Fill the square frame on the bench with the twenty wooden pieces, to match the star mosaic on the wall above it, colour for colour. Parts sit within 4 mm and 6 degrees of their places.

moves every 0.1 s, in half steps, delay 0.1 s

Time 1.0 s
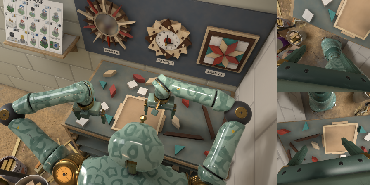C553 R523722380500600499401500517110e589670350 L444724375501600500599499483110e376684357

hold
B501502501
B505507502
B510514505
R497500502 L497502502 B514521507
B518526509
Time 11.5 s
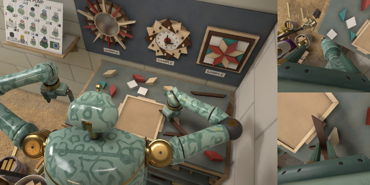C553 R537770401500600500573500568020e593702355 L403724401501600500600499492110e336684377

R390500478499468503500e461482580
R390500478498468501500e451484588
R390502478498468501500e442490591
R390500478501468502500e434492589
R389502476499468503500e424496588
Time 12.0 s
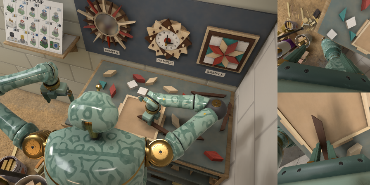C553 R511770396500600499553500585020e579698378 L403724401501600500600499492110e336684377

R392506477499470503500
R403520480499474503500
R419532484499478503500
R443532489498484501500
R464524490500490500500
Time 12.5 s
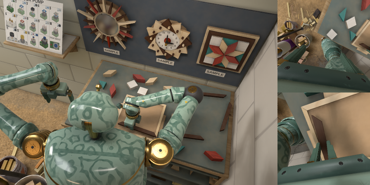C553 R488776391500600499532501595020e559701395 L403724401501600500600499492110e336684377

R483514494501494502500
hold
hold
hold
R500502500
R501504502
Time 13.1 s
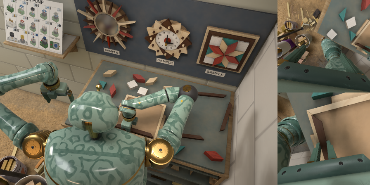C553 R487777391499600499531501595020e557702397 L403724401501600500600499492110e336684377

R501508502
R500510500
R499508498
R498506497
hold
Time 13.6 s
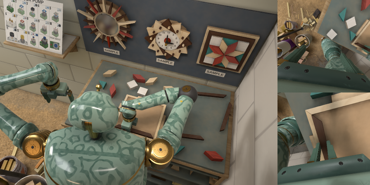C553 R486779391499600499531501595020e556704397 L403724401501600500600499492110e336684377

R499502498
R502500499499500498500
hold
R500500500
hold
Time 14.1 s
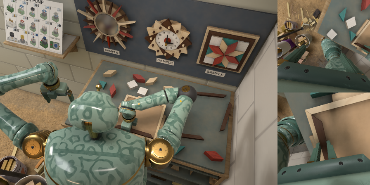C553 R486780391500600499531501595020e556704397 L403724401501600500600499492110e336684377

R500500500500500500510
hold
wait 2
R499498498
R499488498
R503478501
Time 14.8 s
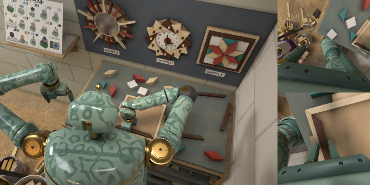C553 R486780391500600499531501595030e556703397 L403724401501600500600499492110e336684377

R516466507501500497500
R531460514499500494500
R553468525496498489500
R574484536495496487503
R589496543494496482500
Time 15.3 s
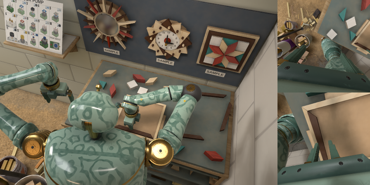C553 R497772396506600497529501596033e563696392 L402724401501600500600499492110e336684377

R597498548495496480500
R601498551495496480500
R601498551495496480500
R602498552495496480500
R602498552495496480500
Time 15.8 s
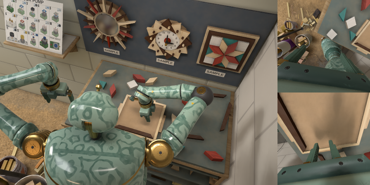C553 R521771408522597493526501596033e571690384 L403724401501600500600499492110e336684377

R602498552496496477500
R601496551496494477500
R602496552497494479500e504496495
R603496551497496479500e510512497
R603498551497496479500e505518501 Le500500500
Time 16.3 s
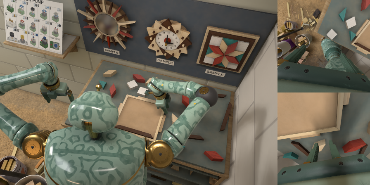C553 R550771423541591489523501597033e573689382 L403724401501600500600499492110e336684377

R602498552497494479500e502518503
R602496552497494479500e496516509
R601498551496494477500e492520514
R600496553497494479500e487514517
R601496555499494478500e486522520
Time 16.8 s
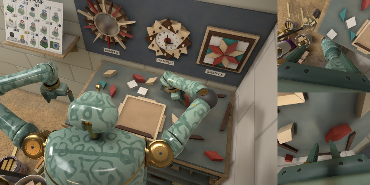C553 R577770437557582488519502598033e572693384 L403724401501600500600499492110e336684377

R601496555499494478500e488534519
R600498553499496478500
R600498553499496478500
R597504553499494478500
R586518550498494480500
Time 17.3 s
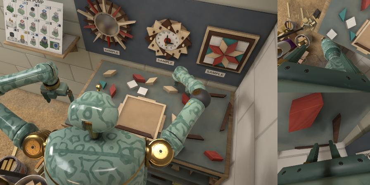C553 R603771451571569488516501599033e566703391 L403724401501600500600499492110e336684377

R571532542500494484500
R550532531500494488500
R532524519499496491500
R513512511
hold
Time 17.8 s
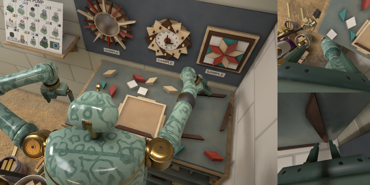C553 R616777457577563489513502599033e554720397 L403724401501600500600499492110e336684377

hold
hold
R502508499502498499500
R505516497
R503522498
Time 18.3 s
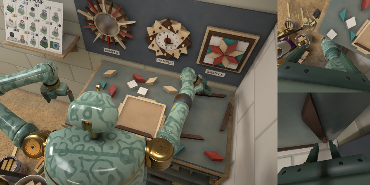C553 R616778458578562490512501599033e554721397 L403724401501600500600499492110e336684377

R502524499
R498520501
R499510498
Re488512503
R502500499
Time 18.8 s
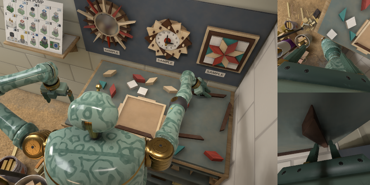C553 R616783457578562490512501599033e549728398 L403724401501600500600499492110e336684377

R500500500500500500467
hold
hold
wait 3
R499496498
R499494498e512490500
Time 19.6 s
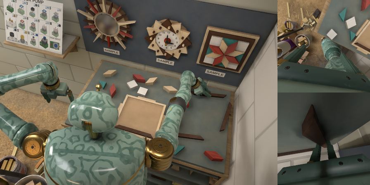C553 R616783457578562490512501599020e548729398 L403724401501600500600499492110e336684377

R500492496e535470496
R497494488e558452488
R493498472e570440478
R490498462
R486500455
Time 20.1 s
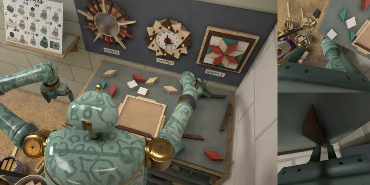C553 R615782453578562490512500599020e562716393 L403724401501600500600499492110e336684377

R485500458
R488502468
R493502481
R497504490
R498504497
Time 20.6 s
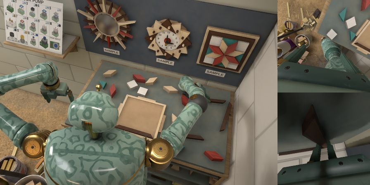C553 R612783446578562490512500599020e569711389 L403724401501600500600499492110e336684377

hold
R500500500
hold
hold
R500500500500500500514
hold
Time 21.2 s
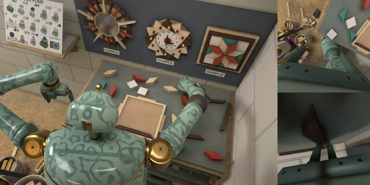C553 R612783446578562490512501599033e569711389 L403724401501600500600499492110e336684377

hold
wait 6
R500496500
hold
R499496498
R499496498
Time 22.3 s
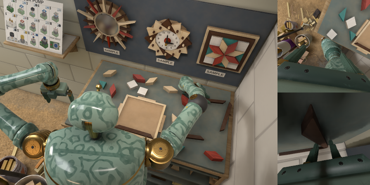C553 R612783446578562490512501599034e569711389 L403724401501600500600499492110e336684377

R502494499
hold
R499496498
R499494498
R499492498
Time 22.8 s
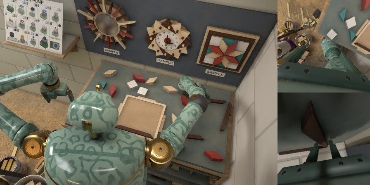C553 R612782446578562490512501599034e569710389 L403724401501600500600499492110e336684377

R500494500
R500494500
R500492500
R501492497
R501492497
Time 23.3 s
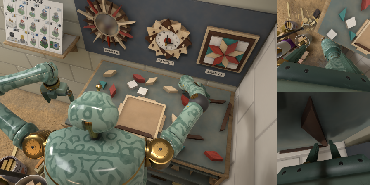C553 R612780446578562490512501599034e569709388 L403724401501600500600499492110e336684377

R500492500
R500492500
R499492498499500503500
R499494498
R499494498501502506500
